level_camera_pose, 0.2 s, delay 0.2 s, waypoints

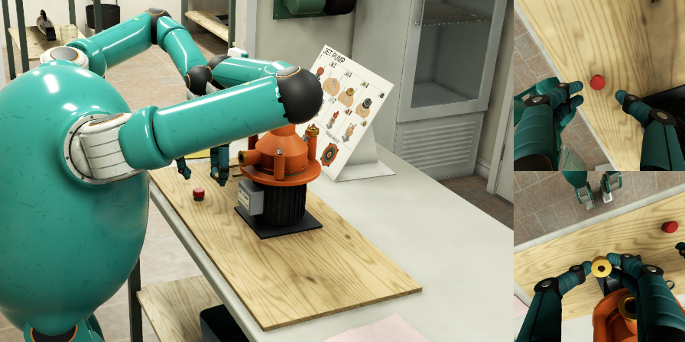R -53 651 1390, 0 100 0, -15 0 99, 18, tips 0 -17 144, 12 18 146, -12 18 146. L -112 726 1571, -1 100 1, 100 1 -1, 46, tips 0 32 145, 12 -31 147, -12 -31 147. Base. Camera 813, 2 42 91, 100 -4 0
R487663597500600500485500599018t500500500i500500500m500500500 L472682643499600501600501499046t500500500i500500500m500500500 B500500500

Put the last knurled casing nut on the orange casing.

R515636603500600499413500550003t500529485i500477490m500476489 L472682642500600500600500498047i500499500
